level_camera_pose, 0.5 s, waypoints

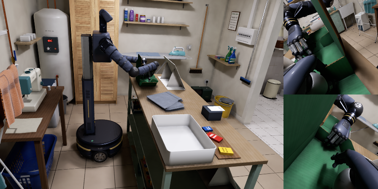R 119 714 2092, -13 99 2, -13 -3 99, 87, tips 13 -7 123, 21 104 125, 5 86 128, -12 107 121, -28 104 102. L 47 752 2237, -15 96 -25, -20 22 95, 0, tips 17 -42 123, 20 -54 126, 4 -55 124, -12 -43 119, -27 -49 110. Base. Camera 769, 3 40 92, 100 -7 0
R530679773487599502487497599087t500500500i500500500m500500500r500500500l500500500 L512688809485596475480522595000t500500500i500500500m500500500r500500500l500500500 B500500500

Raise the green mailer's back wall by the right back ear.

R532657755488598515497484599096t502496500i500502500m499520498r500499500l499500500 L512693810482595475478520595000t500484494i500513495m500507498r500498502
